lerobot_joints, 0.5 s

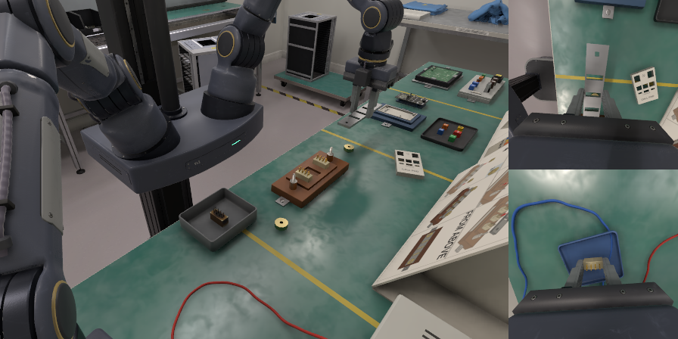R joints 24 48 -12 57 -9 66 -37, 542 -510 25, 0 0 -100, -15 99 0, 35. L joints -3 19 -8 106 -22 55 -82, 428 268 98, 0 0 -100, 100 -1 0, 33. Torso joints 497. Base. Camera 741 -479 461, -55 60 -59, 74 68 0
{"right_j1.pos": 23.8, "right_j2.pos": 47.6, "right_j3.pos": -11.9, "right_j4.pos": 56.8, "right_j5.pos": -9.3, "right_j6.pos": 65.7, "right_j7.pos": -36.9, "right_grip.pos": 32, "left_j1.pos": -2.9, "left_j2.pos": 19.3, "left_j3.pos": -7.5, "left_j4.pos": 106.0, "left_j5.pos": -21.6, "left_j6.pos": 55.1, "left_j7.pos": -82.4, "left_grip.pos": 30, "t1.pos": 496.6, "forward.pos": 0.0, "left.pos": 0.0, "turn_left.pos": 0.0}

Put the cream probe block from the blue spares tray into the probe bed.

{"right_j1.pos": 22.1, "right_j2.pos": 44.0, "right_j3.pos": -11.8, "right_j4.pos": 56.0, "right_j5.pos": -9.8, "right_j6.pos": 70.4, "right_j7.pos": -37.3, "right_grip.pos": 22, "left_j1.pos": -2.9, "left_j2.pos": 19.3, "left_j3.pos": -7.5, "left_j4.pos": 106.0, "left_j5.pos": -21.6, "left_j6.pos": 55.1, "left_j7.pos": -82.4, "left_grip.pos": 18, "t1.pos": 496.7, "forward.pos": 0.1, "left.pos": -0.1, "turn_left.pos": 0.0}
